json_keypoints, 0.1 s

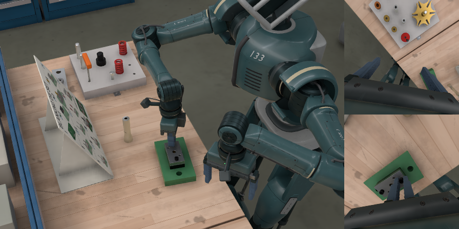R 363 -15 72, 0 0 -100, -50 -86 0, 12. L 338 360 244, -1 -2 -100, 66 -75 1, 110. Base. Camera 769 1204 1343, -24 -70 -67, -94 34 -3
{"right": {"points": [363.1, -15.0, 191.6, 371.0, -0.9, 71.7, 355.1, -28.2, 71.6]}, "left": {"points": [338.4, 362.1, 363.8, 380.5, 311.1, 244.4, 295.0, 409.1, 243.2]}, "base": [0.0, 0.0, 0.000]}

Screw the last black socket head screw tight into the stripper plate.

{"right": {"points": [362.9, -15.0, 189.6, 374.4, -6.3, 69.6, 351.6, -22.9, 69.6]}, "left": {"points": [338.4, 362.2, 363.9, 380.5, 311.2, 244.5, 295.0, 409.1, 243.3]}, "base": [0.1, 0.0, 0.000]}
